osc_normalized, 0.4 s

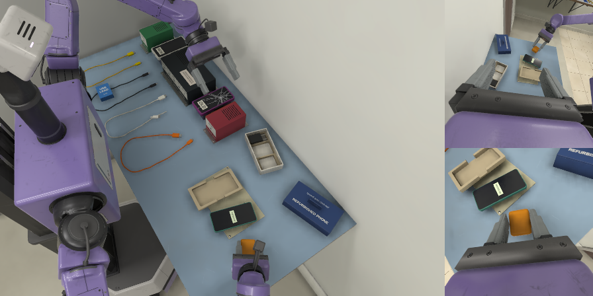R 455 -331 53, 25 68 -69, 94 -35 0, 46. L 500 76 320, 22 -84 -50, -97 -26 1, 94. Base. Camera 300 -546 1023, 17 50 -85, 95 -31 0

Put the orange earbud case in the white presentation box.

[0.186, 0.323, 0.173, 0.001, 0.005, -0.381, 0.14, 0.000, 0.000, 0.000, 0.000, 0.000, 0.000, -1.00, 0.000, 0.000, 0.000]
